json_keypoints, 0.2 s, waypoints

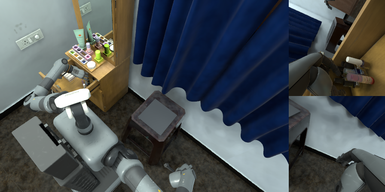R 338 -469 132, 0 0 -100, 97 -25 0, 96, tips 17 -13 122, 29 106 123, 6 107 125, -18 107 121. L 370 529 87, 52 2 -86, -30 94 -15, 21, tips 17 -20 123, 26 -71 125, 6 -43 75, -13 -41 67. Base. Camera -47 -330 1365, 43 28 -86, 68 -72 11
{"right": {"points": [338.8, -469.3, 251.8, 282.2, -454.4, 132.1, 394.6, -483.3, 131.6], "thumb": [16.8, -12.7, 121.9], "index": [29.1, 106.0, 123.5], "middle": [5.6, 107.0, 124.6], "ring": [-18.0, 106.8, 121.1]}, "left": {"points": [307.7, 526.2, 190.0, 363.7, 548.4, 84.2, 375.7, 510.0, 90.4], "thumb": [16.9, -20.0, 123.0], "index": [25.7, -71.0, 125.0], "middle": [5.6, -43.4, 74.5], "ring": [-13.1, -40.6, 66.9]}, "base": [0.0, 0.0, 0.000]}

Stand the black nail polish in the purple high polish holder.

{"left": {"points": [307.8, 526.2, 190.1, 364.6, 545.8, 84.7, 375.0, 512.7, 90.0], "thumb": [16.9, -24.1, 123.4], "index": [25.6, -66.8, 125.2], "middle": [5.6, -43.4, 74.6], "ring": [-13.2, -40.6, 67.0]}}
